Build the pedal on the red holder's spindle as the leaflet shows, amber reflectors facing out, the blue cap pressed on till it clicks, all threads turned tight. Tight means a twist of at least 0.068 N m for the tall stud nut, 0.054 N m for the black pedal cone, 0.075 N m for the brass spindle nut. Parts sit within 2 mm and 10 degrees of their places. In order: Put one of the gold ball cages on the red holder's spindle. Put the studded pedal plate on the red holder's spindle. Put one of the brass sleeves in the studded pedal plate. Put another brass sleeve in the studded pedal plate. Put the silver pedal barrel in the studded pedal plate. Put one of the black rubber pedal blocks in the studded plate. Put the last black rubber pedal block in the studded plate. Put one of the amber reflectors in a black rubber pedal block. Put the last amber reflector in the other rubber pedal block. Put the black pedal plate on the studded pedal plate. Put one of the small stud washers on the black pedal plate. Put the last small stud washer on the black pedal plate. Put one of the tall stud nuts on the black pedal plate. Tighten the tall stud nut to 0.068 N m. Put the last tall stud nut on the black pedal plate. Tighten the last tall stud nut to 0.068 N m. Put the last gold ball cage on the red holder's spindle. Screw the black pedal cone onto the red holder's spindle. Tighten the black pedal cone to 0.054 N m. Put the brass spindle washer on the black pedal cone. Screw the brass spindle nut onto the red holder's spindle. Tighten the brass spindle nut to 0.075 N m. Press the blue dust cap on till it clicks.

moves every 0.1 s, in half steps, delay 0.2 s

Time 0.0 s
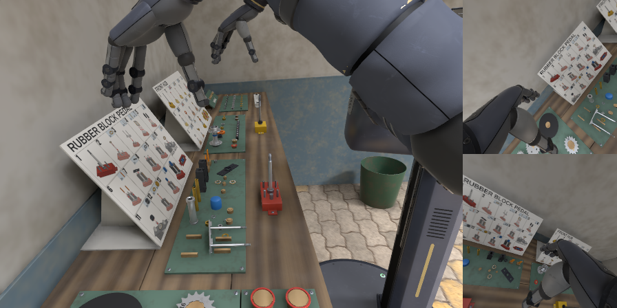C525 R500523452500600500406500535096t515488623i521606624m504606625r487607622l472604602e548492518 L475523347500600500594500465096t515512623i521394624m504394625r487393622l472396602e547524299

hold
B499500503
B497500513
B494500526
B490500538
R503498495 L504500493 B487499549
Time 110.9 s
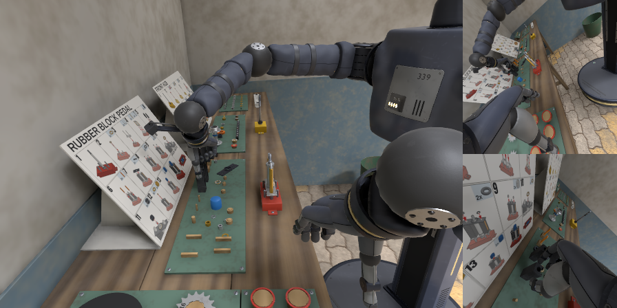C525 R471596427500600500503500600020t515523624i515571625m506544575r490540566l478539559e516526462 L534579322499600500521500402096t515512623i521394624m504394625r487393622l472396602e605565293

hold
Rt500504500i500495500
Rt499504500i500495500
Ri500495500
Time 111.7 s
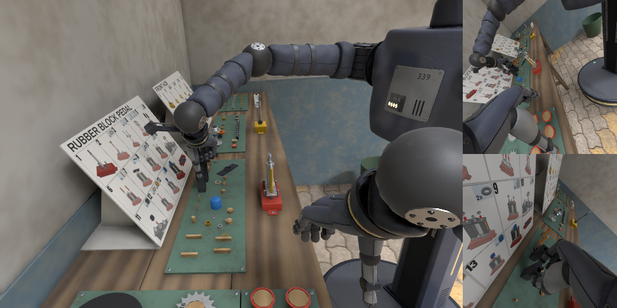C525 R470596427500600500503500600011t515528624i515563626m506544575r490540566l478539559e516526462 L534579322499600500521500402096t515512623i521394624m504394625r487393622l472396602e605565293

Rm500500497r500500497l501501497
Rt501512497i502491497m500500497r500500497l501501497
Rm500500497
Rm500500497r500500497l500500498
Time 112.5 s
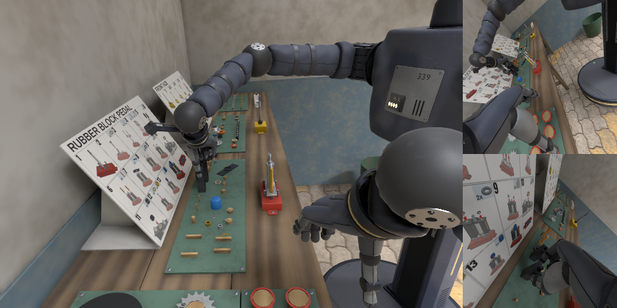C525 R470596427500600500503500600008t515530624i516562625m507544567r490541559l479540554e516526462 L534579322499600500521500402096t515512623i521394624m504394625r487393622l472396602e605565293

R500472500m500500497r500501498l500501498
R502470501
R504468500500498500500
R507468500500492500500m500501498r500501499l500501499
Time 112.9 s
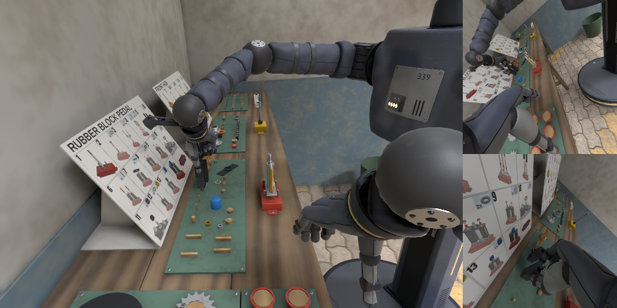C525 R470591427500600500503500600008t515530624i515562625m507544565r490541557l478541552e516524463 L534579322499600500521500402096t515512623i521394624m504394625r487393622l472396602e605565293

R518474497500484500500e505464515
R528478496500476500500e507454519
R535480496500470500500e507458526
R538480496500466500500e507466530
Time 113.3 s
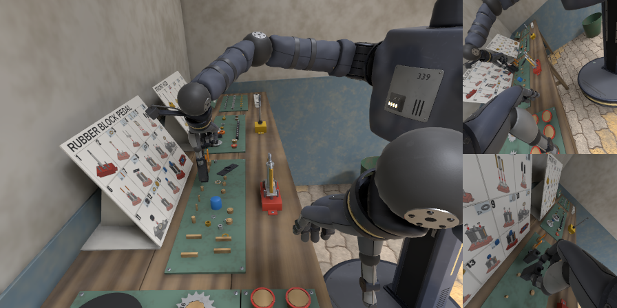C525 R474585426500600500491500600009t515530624i515562625m507545562r490542556l478542551e517516466 L534579322499600500521500402096t515512623i521394624m504394625r487393622l472396602e605565293

R538478496500464500500e507470530
R540478497499464497500e508472529
R540478497499464497500
R539478494500464500500
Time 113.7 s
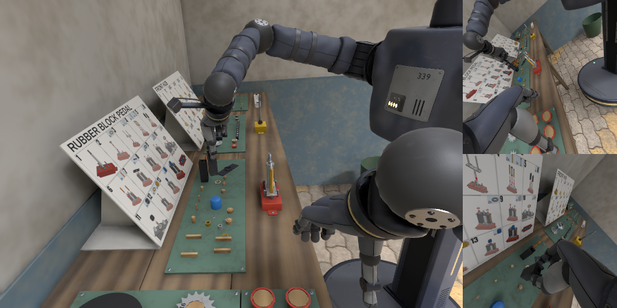C525 R483580425500600500465500594009t515530624i515562625m507545562r490542556l478542551e519509473 L534579322499600500521500402096t515512623i521394624m504394625r487393622l472396602e605565293

R539478494500466500500
R540480497501466498500
R538478496500464500500
R538478496500464500500
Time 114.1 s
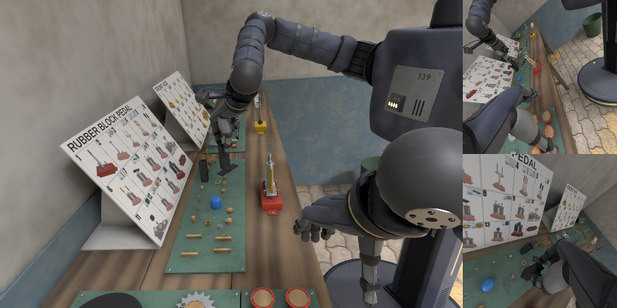C525 R490576424500600500444500583009t515530624i515562625m507545562r490542556l478542551e520505477 L534579322499600500521500402096t515512623i521394624m504394625r487393622l472396602e605565293

R540478497500466500500e514476523
R541480495499466497500
R539478494501464498500
R538478496500464500500
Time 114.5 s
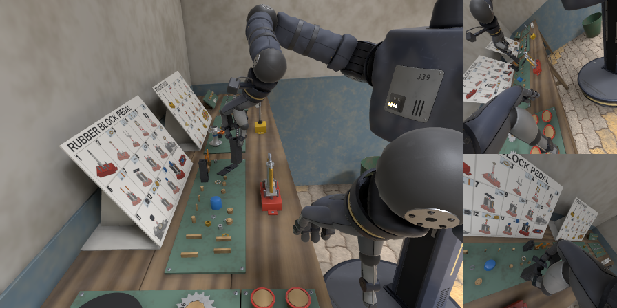C525 R500571423500600500422500562009t515530624i515562625m507545562r490542556l478542551e523500484 L534579322499600500521500402096t515512623i521394624m504394625r487393622l472396602e605565293

R540478497498464499500
R540478497500464500500
R539478494500464500500
R539480494500466500500e514484523
